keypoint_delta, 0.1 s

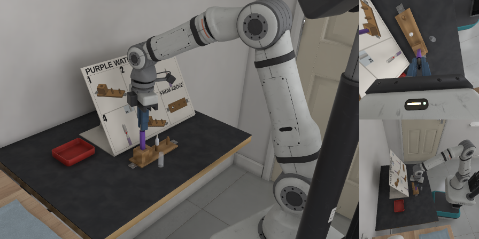R -83 578 1001, 0 100 -1, 49 -1 -87, 11. Camera 709, 3 48 88, 100 -5 0

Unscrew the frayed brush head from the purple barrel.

R500500500496500483500501517
